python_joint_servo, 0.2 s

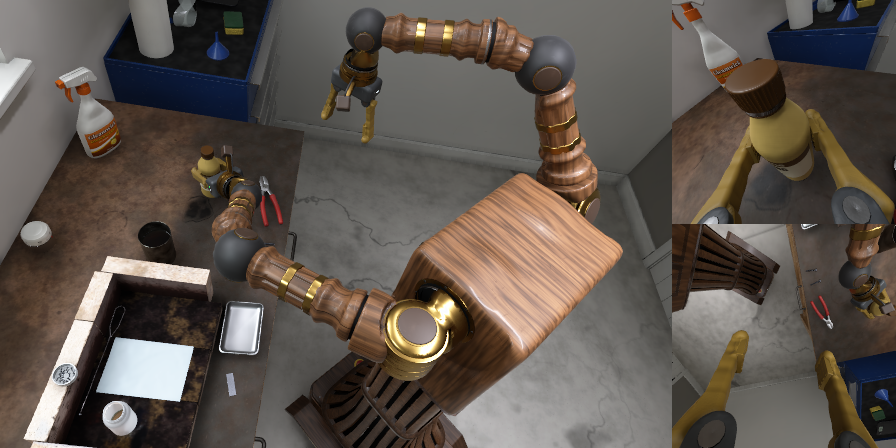R joints 154 -12 36 70 -7 -81 113, 441 29 1331, 0 0 -100, 97 26 0, 84. L joints 89 26 57 71 9 36 -68, 736 196 1015, 90 -4 -42, -4 -100 0, 51. Torso joints 522. Camera -33 591 1992, 36 -46 -81, -65 -75 14
right.servo_j([2.687, -0.212, 0.629, 1.225, -0.116, -1.418, 1.976])
right.gripper.move(0.084)
left.servo_j([1.546, 0.448, 0.995, 1.241, 0.149, 0.631, -1.193])
left.gripper.move(0.051)
torso.move(0.522)

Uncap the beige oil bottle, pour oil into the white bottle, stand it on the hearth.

right.servo_j([2.604, -0.260, 0.612, 1.217, -0.126, -1.325, 2.195])
right.gripper.move(0.077)
left.servo_j([1.668, 0.555, 0.980, 1.571, 0.159, 0.758, -1.224])
left.gripper.move(0.042)
